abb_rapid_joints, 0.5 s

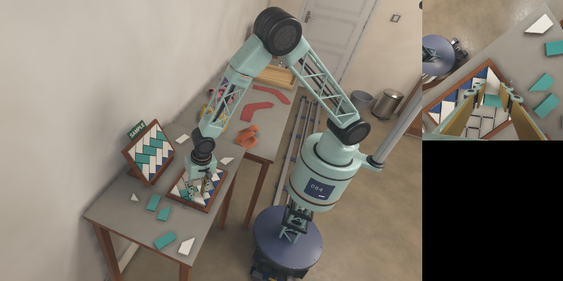R joints 52 45 115 0 20 -98, 455 -551 58, 0 0 -100, 71 -70 0, 41. Torso joints 227. Base. Camera 1214 -274 1084, -73 -23 -65, -38 92 10
MoveAbsJ [52.3,45.1,114.7,0.0,20.2,-97.7], vmax, fine, tool0;
g_MoveTo 41.2;
Set_torso [226.9];
Set_base [0.0,0.0,0.0];

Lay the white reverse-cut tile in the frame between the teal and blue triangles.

MoveAbsJ [52.4,45.9,114.7,0.1,19.4,-97.8], vmax, fine, tool0;
g_MoveTo 36.6;
Set_base [-0.1,0.0,0.0];
